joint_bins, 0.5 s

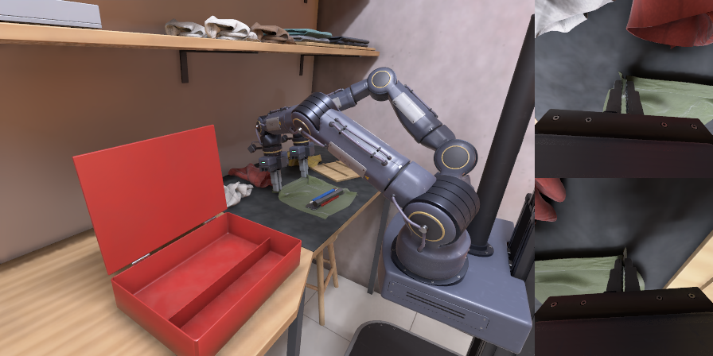R joints 0 52 7 69 -24 75 22, 552 -180 33, -20 1 -98, -8 -100 0, 3. L joints -15 68 17 50 -29 84 30, 569 -1 33, -20 1 -98, -8 -100 0, 6. Torso joints 441. Base. Camera 57 845 471, 51 -77 -38, -83 -56 2

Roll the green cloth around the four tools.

130 137 127 118 128 130 125 9 129 135 127 122 128 128 125 12 128 128 128 128
